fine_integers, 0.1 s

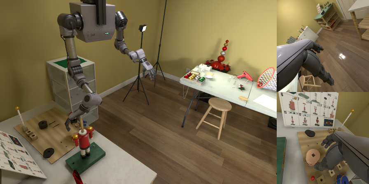R 378 -403 94, 22 -15 -96, -56 -83 0, 66, tips 15 6 125, 24 88 126, 5 87 125, -11 40 66, -27 38 60. L 306 345 240, 10 12 -99, -99 6 -9, 96, tips 15 12 123, 26 -105 124, 5 -106 125, -16 -106 122, -40 -102 103. Base. Camera 1222 -704 898, -60 62 -51, 68 73 7
37821,-40316,9438,29012,-8887,4001,6606,1516,641,12476,2421,8771,12572,500,8723,12535,-1129,3997,6640,-2704,3763,6001,30590,34494,23970,-20599,21653,286,9600,1502,1199,12309,2592,-10543,12444,500,-10619,12530,-1612,-10634,12168,-3972,-10202,10318,0,0,0

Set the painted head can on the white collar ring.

38021,-40229,8736,28999,-9005,3932,6598,1519,631,12474,2423,8697,12568,500,8738,12537,-1130,3997,6670,-2698,3833,5952,30613,34438,23959,-20605,21664,267,9600,1500,1194,12310,2592,-10540,12445,500,-10616,12531,-1612,-10633,12168,-3972,-10201,10319,4,5,0
